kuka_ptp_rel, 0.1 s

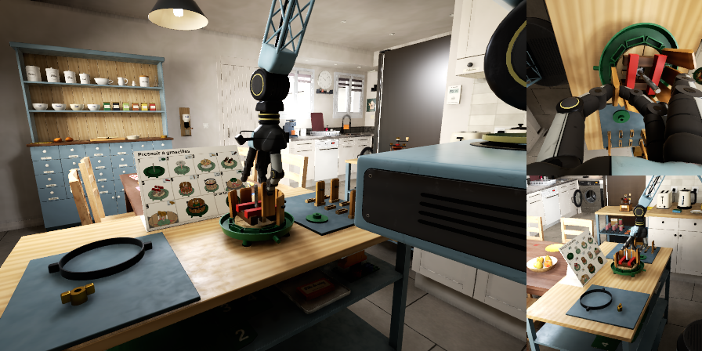R joints -3 30 -2 122 1 25 9, 617 14 181, 6 -1 -100, 99 -14 6, 3, tips 0 -12 175, 30 106 172, 0 14 177, -30 95 176. Torso joints 610. Camera 8 475 360, 79 -58 -19, -59 -81 -2

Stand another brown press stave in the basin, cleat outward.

PTP_REL {A1 -0.06, A2 0.46, A3 0.00, A4 -0.01, A5 0.02, A6 -0.45, A7 0.04}
GRIP(0.0)
